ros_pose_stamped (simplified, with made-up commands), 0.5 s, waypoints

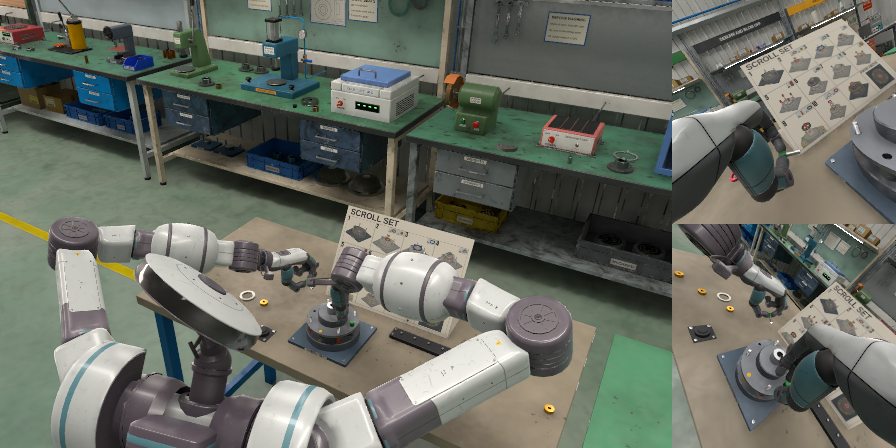R 625 -123 140, 0 0 -100, 95 31 0, 17, tips 22 39 153, 33 76 155, 9 77 155. L 823 46 68, 25 -31 -92, -80 47 -37, 0, tips 24 -42 132, 28 -70 135, 9 -55 81. Base. Camera -525 -457 1104, 83 25 -50, 29 -96 0
right_pose: {position: {x: 0.6250, y: -0.1227, z: 0.1404}, orientation: {x: -0.587, y: -0.810, z: 0.000, w: 0.002}}
right_gripper: {position: 0.0169}
right_thumb: {thumb_x: 0.0216, thumb_y: 0.0392, thumb_z: 0.1530}
right_index: {index_x: 0.0335, index_y: 0.0763, index_z: 0.1551}
right_middle: {middle_x: 0.0091, middle_y: 0.0767, middle_z: 0.1546}
left_pose: {position: {x: 0.8233, y: 0.0462, z: 0.0684}, orientation: {x: -0.477, y: 0.855, z: -0.199, w: 0.036}}
left_gripper: {position: 0.0000}
left_thumb: {thumb_x: 0.0244, thumb_y: -0.0421, thumb_z: 0.1322}
left_index: {index_x: 0.0275, index_y: -0.0700, index_z: 0.1348}
left_middle: {middle_x: 0.0089, middle_y: -0.0548, middle_z: 0.0809}
base: {forward: 0.0000, left: 0.0000, turn_left: 0.000}

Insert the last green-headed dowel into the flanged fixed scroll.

right_pose: {position: {x: 0.6251, y: -0.1224, z: 0.1402}, orientation: {x: -0.587, y: -0.810, z: 0.001, w: 0.002}}
right_thumb: {thumb_x: 0.0214, thumb_y: 0.0385, thumb_z: 0.1537}
left_pose: {position: {x: 0.8178, y: 0.0478, z: 0.0785}, orientation: {x: -0.391, y: 0.887, z: -0.225, w: 0.101}}
left_thumb: {thumb_x: 0.0251, thumb_y: -0.0450, thumb_z: 0.1311}
left_index: {index_x: 0.0280, index_y: -0.0672, index_z: 0.1335}
left_middle: {middle_x: 0.0089, middle_y: -0.0548, middle_z: 0.0808}
base: {forward: -0.0001, left: -0.0001, turn_left: 0.000}
